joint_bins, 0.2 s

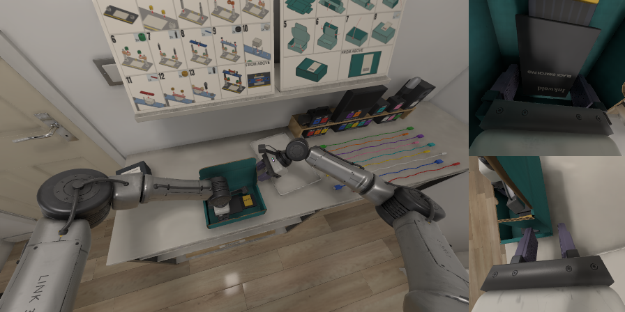R joints 50 51 -57 101 101 -64 -53, 511 -190 123, 2 70 -71, 100 -3 1, 38. L joints 89 8 -122 96 85 -58 -2, 447 -18 15, 0 0 -100, -100 3 0, 90. Torso joints 390. Base. Head -14 54. Camera 232 -18 670, 57 -14 -81, -24 -97 0

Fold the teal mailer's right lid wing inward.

129 124 127 127 125 128 131 69 128 127 128 127 128 128 128 245 128 128 128 128 128 128
